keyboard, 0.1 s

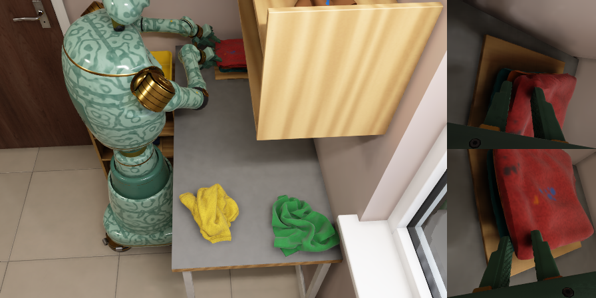R -32 1318 1581, 59 62 51, 71 -71 4, 24. L -40 1315 1721, 66 68 32, 71 -70 3, 25. Base. Camera 2193, 0 78 62, 100 0 0

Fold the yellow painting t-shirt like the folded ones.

R> a5 r1 s1 L> a5 r2 s1
